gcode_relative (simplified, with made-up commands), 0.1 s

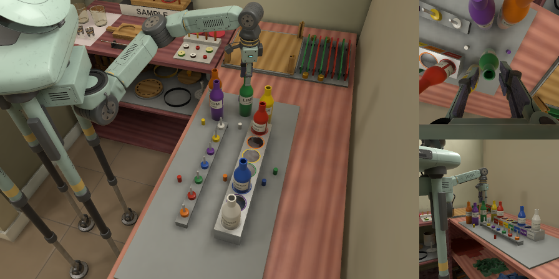R 767 122 196, 0 0 -100, 7 100 0, 42. Base. Camera 554 -883 981, 4 67 -74, 99 -10 -4

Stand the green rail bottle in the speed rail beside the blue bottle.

G91 G1 X-0.1 Y0.5 Z-3.8
